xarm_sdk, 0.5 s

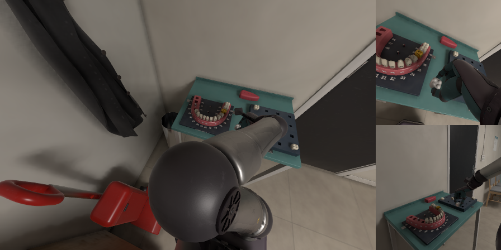R 410 53 897, 3 24 -97, 99 -14 0, 14, tips 15 27 124, 16 66 125, 7 45 63, -10 43 56, -22 42 51. Base. Camera 7 178 1416, 52 19 -83, 34 -94 0
arm.set_servo_cartesian([409.7, 53.4, 897.2, -179.9, -13.7, 81.7])
arm.set_gripper_position(120)
arm.move_thumb(15.1, 26.7, 124.0)
arm.move_index(16.0, 65.8, 125.4)
arm.move_middle(6.6, 44.7, 62.9)
arm.move_ring(-10.0, 43.3, 55.7)
arm.move_little(-22.0, 42.3, 50.7)
base.move(0.0, 0.0, 0.0)

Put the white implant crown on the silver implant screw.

arm.set_servo_cartesian([448.6, 111.5, 897.5, -179.7, -13.8, 68.0])
arm.set_gripper_position(1)
arm.move_thumb(16.8, 44.9, 118.6)
arm.move_index(18.2, 47.7, 119.4)
arm.move_middle(6.6, 44.7, 62.8)
arm.move_ring(-10.1, 43.6, 55.6)
arm.move_little(-21.5, 41.8, 51.0)
base.move(0.1, 0.0, 0.0)
